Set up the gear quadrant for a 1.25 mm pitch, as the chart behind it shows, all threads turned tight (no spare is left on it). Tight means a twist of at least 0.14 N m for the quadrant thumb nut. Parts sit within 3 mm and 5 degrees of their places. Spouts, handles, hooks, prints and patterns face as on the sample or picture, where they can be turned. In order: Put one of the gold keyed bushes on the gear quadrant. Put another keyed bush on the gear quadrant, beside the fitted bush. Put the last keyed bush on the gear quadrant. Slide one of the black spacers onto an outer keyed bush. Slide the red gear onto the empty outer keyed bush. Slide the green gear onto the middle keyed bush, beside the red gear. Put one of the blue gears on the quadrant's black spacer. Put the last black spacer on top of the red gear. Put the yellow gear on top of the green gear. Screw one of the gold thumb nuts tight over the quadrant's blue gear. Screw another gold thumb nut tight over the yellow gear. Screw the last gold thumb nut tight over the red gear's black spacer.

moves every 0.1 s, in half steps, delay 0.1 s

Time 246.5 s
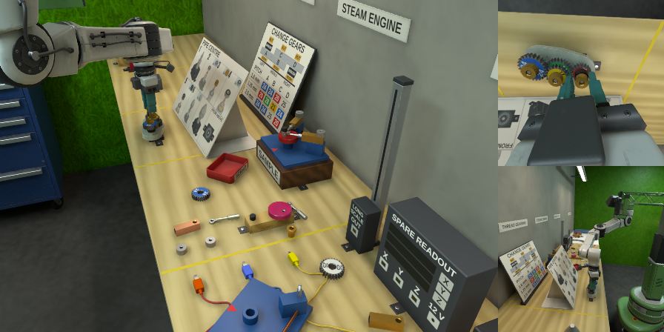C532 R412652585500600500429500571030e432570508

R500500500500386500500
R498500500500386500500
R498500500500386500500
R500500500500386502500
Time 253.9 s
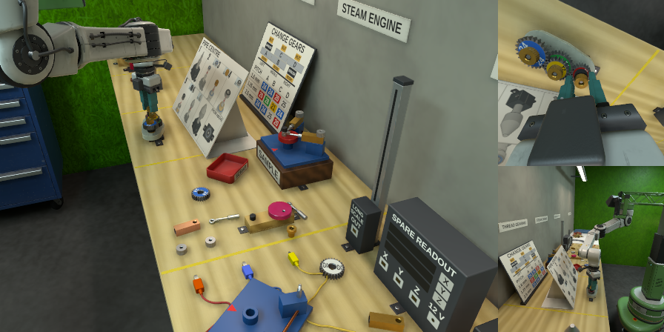C532 R412652585500600500411500546030e432571508

R500500500500386500500
R500500500500386500500
R500500500500386502500
R498498500500386502500
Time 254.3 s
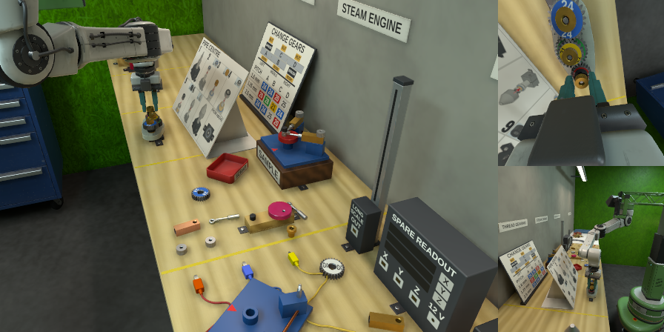C532 R412652585500600500407500464030e432571508

R500500500500386500500
R500500500500386500500
R500500500500386500500
R500498498500386500500
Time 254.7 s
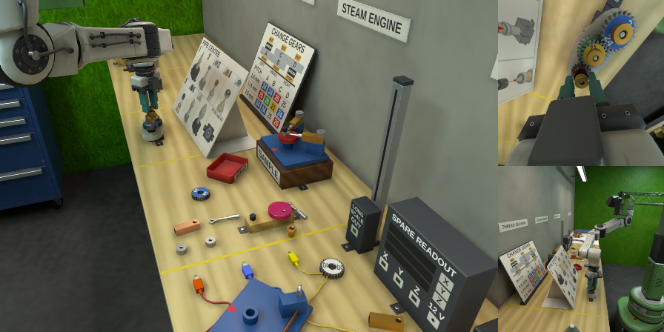C532 R412653585500600500454500411030e432571508

R500498498500384500500
R500498500500384500500
R500500500500386500500
R500500500500386500500
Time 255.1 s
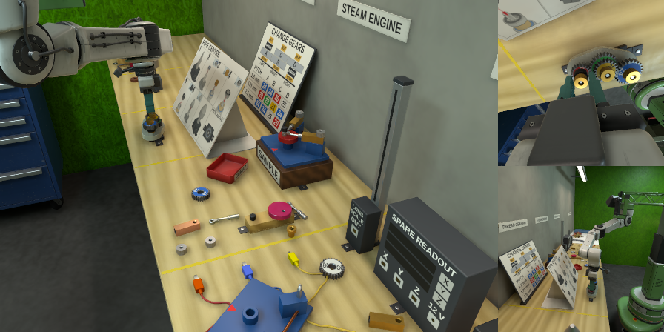C532 R412652585500600500546500411030e432571508

R500500500500386500500
R500500500500394500500
R500500500500432500500
R500498500498474500500
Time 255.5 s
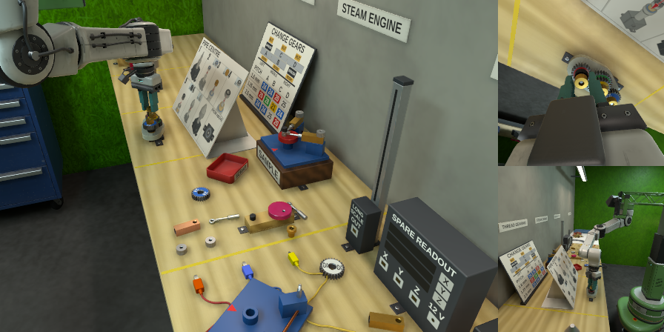C532 R412653585500600500595500468030e432571508

hold
R500500498500500500483
R500500498
hold
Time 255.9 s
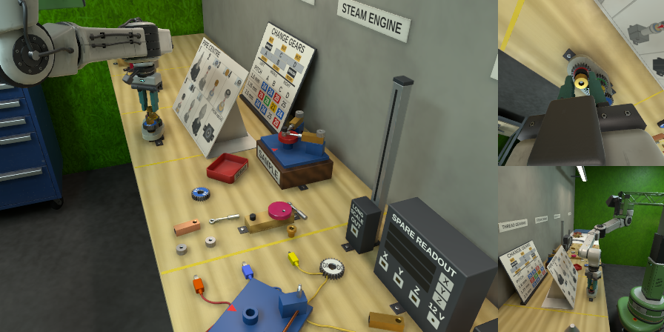C532 R412653585500600500596500473030e432571508

hold
hold
hold
hold
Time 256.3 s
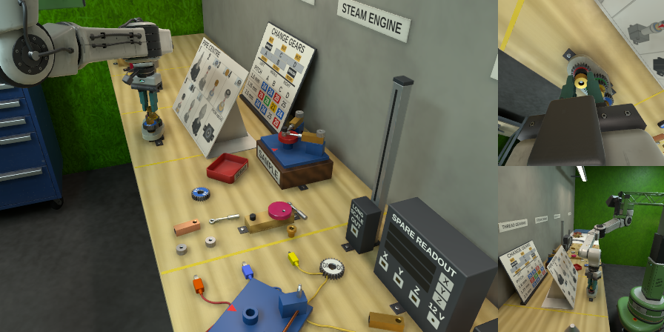C532 R412652585500600500596500473024e432571508

hold
R500498500500546500500
R500500500500594500500
R500500500500614500500
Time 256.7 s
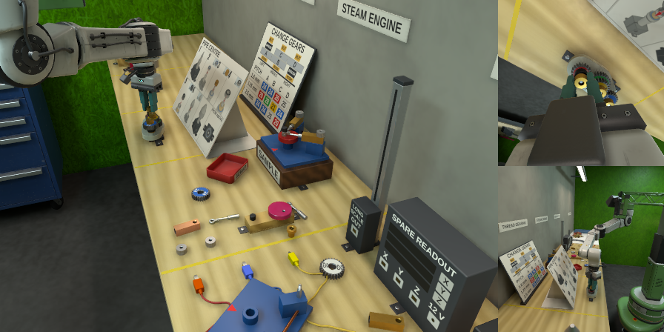C532 R412653585500600500588500452024e432571508

R500500500500614500500
R500500500500614500500
R500500500500614500500
R500500500500614500500
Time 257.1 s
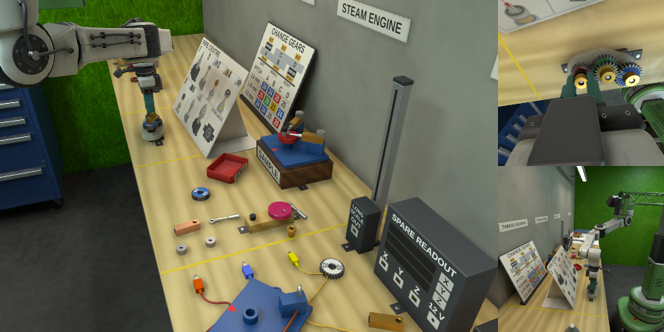C532 R412653585500600500514500401024e432571508

R500500500500614500500
R502500500500614500500
R502500500500616500500
R502500500500616498500
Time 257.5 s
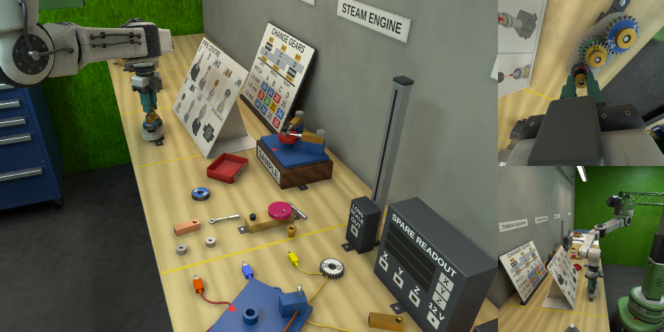C532 R412653585500600500444500417024e432571508

R500500500500614498500
R500500500500614500500
R500500500500614500500
R500500498500614500500
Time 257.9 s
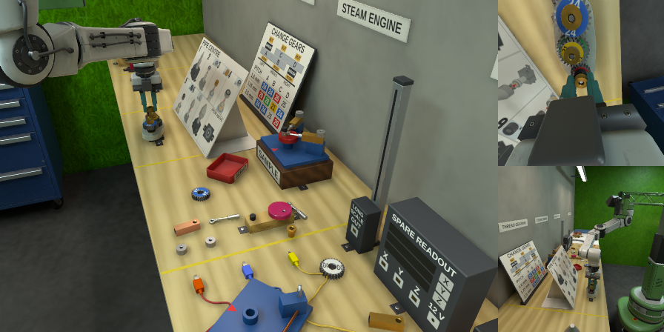C532 R412653585500600500401500486024e432571508

R500500498500614500500
R500500498500616500500
R500500500500616500500
R500500500500614500500
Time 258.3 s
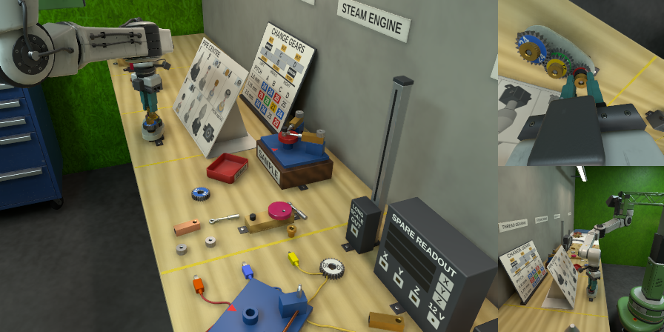C532 R412653585500600500431500572024e432571508

R500500500500614500500
R500500500500614500500
R500500500500614500500
R500500500500614500500
